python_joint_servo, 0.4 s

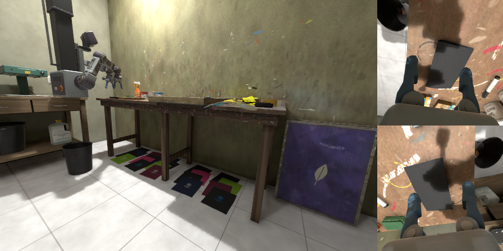R joints 154 -3 35 84 37 -68 -92, 406 -79 841, 0 0 -100, -100 0 0, 72. L joints 155 -5 32 84 27 -70 -85, 406 70 841, 0 0 -100, 100 0 0, 72. Torso joints 184. Base. Camera -572 -1565 770, 84 50 -20, 52 -85 3
right.servo_j([2.684, -0.045, 0.615, 1.472, 0.645, -1.190, -1.602])
right.gripper.move(0.072)
left.servo_j([2.703, -0.089, 0.555, 1.466, 0.473, -1.223, -1.482])
left.gripper.move(0.072)
torso.move(0.184)
base.move(0.000, 0.000, 0.000)

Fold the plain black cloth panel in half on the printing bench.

finish()
